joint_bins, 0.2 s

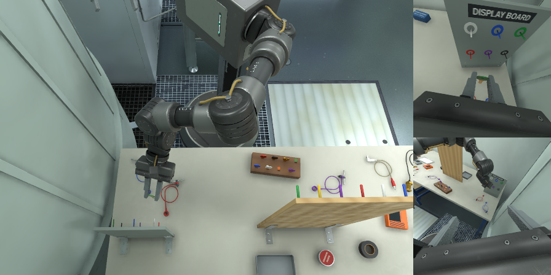R joints -10 135 30 141 1 9 -80, 388 -115 455, 35 80 -50, 90 -14 41, 110. L joints 110 27 -125 101 -75 -31 18, 653 337 178, 59 40 -70, 56 -83 0, 24. Torso joints 762. Base. Camera 655 593 1059, -28 -30 -91, -75 66 1

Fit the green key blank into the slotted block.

128 128 128 128 128 128 128 255 129 144 126 156 131 113 126 0 128 128 128 128
